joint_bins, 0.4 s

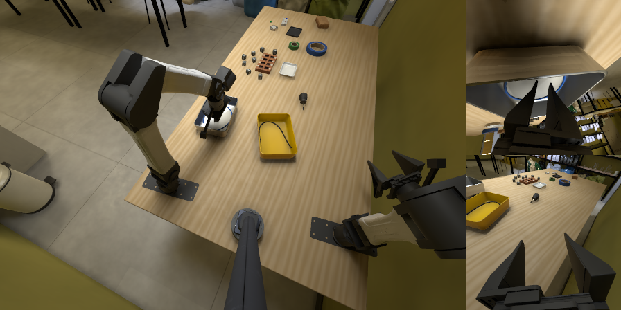R joints -60 -16 151 40 20 77, 291 -353 134, 83 44 -34, 54 -79 30, 75. L joints 18 4 124 29 107 4, 377 249 25, 43 17 -88, 13 96 25, 22. Camera -96 19 628, 47 14 -87, 28 -96 0

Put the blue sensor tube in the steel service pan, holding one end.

128 128 128 128 128 128 255 138 88 123 149 135 128 132
